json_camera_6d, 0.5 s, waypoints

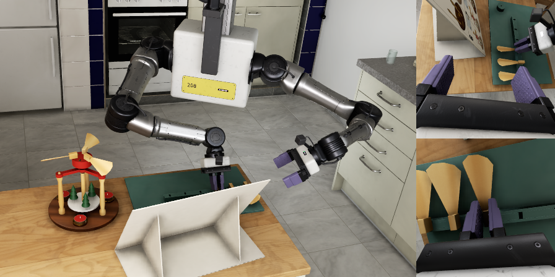R 33 169 1826, 9 100 -1, -95 8 -31, 13. L 239 106 1649, -87 47 13, -17 -54 82, 94. Base. Camera 1101, 9 -86 -50
{"right": {"position": [0.033, 0.169, 1.826], "rotation": [0.308, -0.041, -0.951, -0.947, 0.085, -0.310], "gripper": 0.013}, "left": {"position": [0.239, 0.106, 1.649], "rotation": [-0.458, -0.697, -0.552, -0.170, -0.541, 0.823], "gripper": 0.094}, "base": [0.000, 0.000, 0.000]}

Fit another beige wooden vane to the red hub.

{"right": {"position": [0.034, 0.156, 1.819], "rotation": [0.308, -0.040, -0.951, -0.947, 0.084, -0.310], "gripper": 0.006}, "left": {"position": [0.239, 0.106, 1.649], "rotation": [-0.458, -0.697, -0.552, -0.170, -0.541, 0.824], "gripper": 0.094}, "base": [0.000, 0.000, 0.000]}
